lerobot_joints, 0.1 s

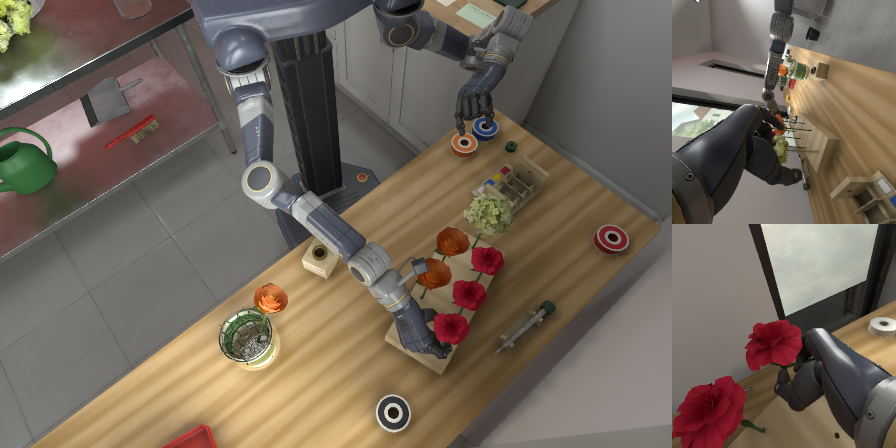R joints 9 82 -74 30 68 -29 66, 833 -65 1010, 38 67 -63, 88 -46 4, 0, tips 18 36 106, 19 52 108, 6 43 66, -9 40 59, -20 39 55. L joints 72 61 -43 114 101 -84 -62, 438 232 1108, 63 -16 -76, -6 97 -25, 48, tips 15 -4 125, 15 -90 126, 6 -44 74, -10 -41 66, -21 -39 60. Torso joints 547. Base. Camera 954 -324 1938, -45 15 -88, 42 90 -6
{"right_j1.pos": 9.4, "right_j2.pos": 81.6, "right_j3.pos": -73.9, "right_j4.pos": 30.0, "right_j5.pos": 67.9, "right_j6.pos": -29.4, "right_j7.pos": 66.4, "right_grip.pos": 0, "right_thumb_x.pos": 17.8, "right_thumb_y.pos": 36.0, "right_thumb_z.pos": 106.0, "right_index_x.pos": 19.0, "right_index_y.pos": 52.4, "right_index_z.pos": 108.1, "right_middle_x.pos": 6.5, "right_middle_y.pos": 43.4, "right_middle_z.pos": 66.4, "right_ring_x.pos": -9.5, "right_ring_y.pos": 39.8, "right_ring_z.pos": 59.1, "right_little_x.pos": -20.4, "right_little_y.pos": 38.8, "right_little_z.pos": 54.5, "left_j1.pos": 72.2, "left_j2.pos": 60.9, "left_j3.pos": -42.6, "left_j4.pos": 113.7, "left_j5.pos": 101.5, "left_j6.pos": -83.8, "left_j7.pos": -62.4, "left_grip.pos": 50, "left_thumb_x.pos": 14.7, "left_thumb_y.pos": -3.9, "left_thumb_z.pos": 124.7, "left_index_x.pos": 14.8, "left_index_y.pos": -89.7, "left_index_z.pos": 125.6, "left_middle_x.pos": 6.2, "left_middle_y.pos": -43.7, "left_middle_z.pos": 74.2, "left_ring_x.pos": -9.8, "left_ring_y.pos": -40.5, "left_ring_z.pos": 65.9, "left_little_x.pos": -21.0, "left_little_y.pos": -39.1, "left_little_z.pos": 59.6, "t1.pos": 547.0, "forward.pos": 0.0, "left.pos": 0.0, "turn_left.pos": 0.0}

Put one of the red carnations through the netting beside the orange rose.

{"right_j1.pos": 10.4, "right_j2.pos": 85.0, "right_j3.pos": -75.6, "right_j4.pos": 31.8, "right_j5.pos": 69.8, "right_j6.pos": -32.2, "right_j7.pos": 67.9, "right_grip.pos": 0, "right_thumb_x.pos": 18.4, "right_thumb_y.pos": 39.5, "right_thumb_z.pos": 104.6, "right_index_x.pos": 20.1, "right_index_y.pos": 49.2, "right_index_z.pos": 106.5, "right_middle_x.pos": 6.4, "right_middle_y.pos": 43.4, "right_middle_z.pos": 66.3, "right_ring_x.pos": -9.6, "right_ring_y.pos": 40.0, "right_ring_z.pos": 58.6, "right_little_x.pos": -20.2, "right_little_y.pos": 38.5, "right_little_z.pos": 54.1, "left_j1.pos": 72.2, "left_j2.pos": 60.9, "left_j3.pos": -42.6, "left_j4.pos": 113.7, "left_j5.pos": 101.5, "left_j6.pos": -83.8, "left_j7.pos": -62.4, "left_grip.pos": 50, "left_thumb_x.pos": 14.7, "left_thumb_y.pos": -3.9, "left_thumb_z.pos": 124.7, "left_index_x.pos": 14.8, "left_index_y.pos": -90.1, "left_index_z.pos": 125.6, "left_middle_x.pos": 6.2, "left_middle_y.pos": -43.7, "left_middle_z.pos": 74.1, "left_ring_x.pos": -9.8, "left_ring_y.pos": -40.6, "left_ring_z.pos": 66.0, "left_little_x.pos": -21.5, "left_little_y.pos": -39.4, "left_little_z.pos": 59.3, "t1.pos": 547.0, "forward.pos": 0.0, "left.pos": 0.0, "turn_left.pos": 0.0}
